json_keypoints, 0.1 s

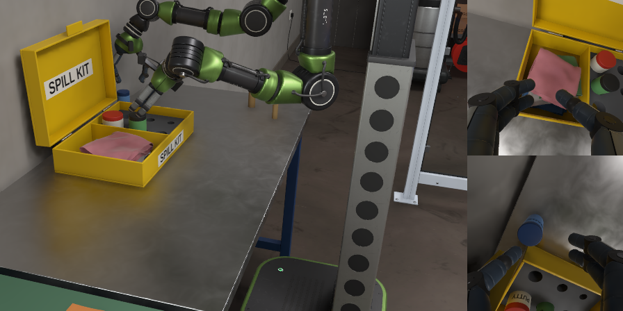R 703 -74 131, 0 0 -100, -82 -57 0, 59, tips 0 -39 145, 12 38 147, -12 38 146. L 486 326 201, 64 0 -77, 11 -99 10, 26, tips 0 22 145, 12 -21 147, -12 -21 146. Base. Camera -96 1570 713, 23 -87 -43, -96 -27 4
{"right": {"points": [703.4, -74.1, 251.3, 735.3, -50.8, 131.3, 670.4, -96.2, 131.4], "thumb": [0.0, -38.7, 145.4], "index": [11.5, 37.6, 146.6], "middle": [-11.5, 37.7, 146.4]}, "left": {"points": [408.5, 326.1, 292.8, 488.4, 303.1, 203.2, 483.1, 348.9, 198.7], "thumb": [0.0, 22.3, 145.4], "index": [11.5, -21.0, 146.6], "middle": [-11.5, -21.3, 146.3]}, "base": [0.0, 0.0, 0.000]}

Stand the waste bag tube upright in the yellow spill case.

{"right": {"points": [722.4, -68.3, 238.4, 755.6, -45.1, 118.6, 690.0, -90.4, 118.1], "thumb": [0.0, -38.9, 144.8], "index": [11.5, 37.9, 146.6], "middle": [-11.5, 38.0, 146.4]}, "left": {"points": [408.2, 326.2, 292.9, 488.1, 303.0, 203.3, 482.8, 349.3, 198.8], "thumb": [0.0, 22.8, 145.4], "index": [11.5, -21.4, 146.8], "middle": [-11.5, -21.4, 146.2]}}
